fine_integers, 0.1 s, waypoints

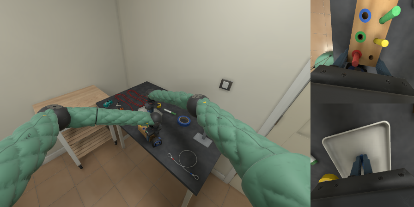R 1038 -115 17, -1 0 -100, -49 87 0, 9. L 762 -85 25, 15 8 -98, 50 -87 0, 70. Camera 158 -14 762, 81 -12 -58, -15 -99 0
103771,-11451,1716,7985,-30265,1,857,76165,-8509,2460,-29852,-7970,-2611,6978

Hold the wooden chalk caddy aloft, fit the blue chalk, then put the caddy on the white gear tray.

103771,-11459,2317,8044,-30348,-28,0,76163,-8503,2859,-29862,-7846,-2611,5600
